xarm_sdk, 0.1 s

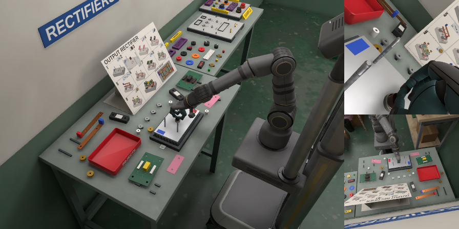R 461 183 58, 1 0 -100, 100 5 1, 0, tips 14 33 89, 16 42 90, 5 36 62. Base. Camera -17 999 1032, 37 -60 -71, -85 -53 0
arm.set_servo_cartesian([461.1, 183.4, 57.6, 179.5, -0.2, 92.9])
arm.set_gripper_position(0)
arm.move_thumb(14.3, 32.6, 89.2)
arm.move_index(16.3, 41.7, 90.2)
arm.move_middle(5.4, 36.1, 62.3)
base.move(0.0, 0.0, 0.0)

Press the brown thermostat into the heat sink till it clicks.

arm.set_servo_cartesian([459.3, 181.9, 42.8, 180.2, 0.2, 92.5])
arm.move_thumb(14.6, 34.3, 90.5)
arm.move_index(16.0, 42.6, 91.6)
arm.move_middle(5.4, 36.4, 61.9)
